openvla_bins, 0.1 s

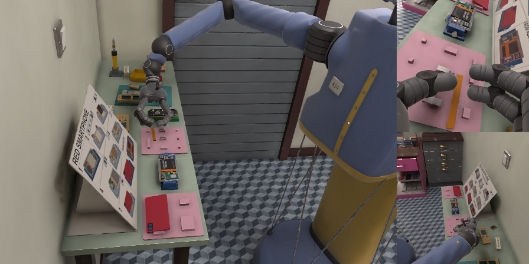R -170 -26 1342, 9 92 -38, -91 -8 -41, 13, tips 0 -19 159, 15 17 160, -15 17 160. Camera 800, 7 -82 -56

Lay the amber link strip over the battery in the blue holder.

128 128 128 131 128 128 21 128 128 128 128 128 128 128 128 128
